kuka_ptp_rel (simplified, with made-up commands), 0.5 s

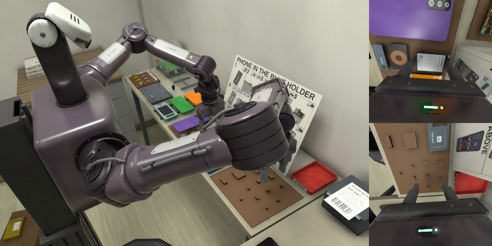R joints 123 37 -130 96 -69 24 54, 519 -233 88, 0 -1 -100, 100 0 0, 61. L joints 111 26 -125 90 -64 19 62, 533 155 26, 0 0 -100, 100 0 0, 81. Torso joints 676. Base. Camera 75 -651 723, 31 75 -58, 88 -45 -11

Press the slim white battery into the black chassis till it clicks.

R: PTP_REL {A1 -0.04, A2 -0.06, A3 -0.01, A4 -0.11, A5 0.01, A6 0.04, A7 -0.04}
L: PTP_REL {A1 -0.15, A2 -0.21, A3 -0.04, A4 -0.33, A5 -0.02, A6 0.12, A7 -0.10}
L: GRIP(68.0)
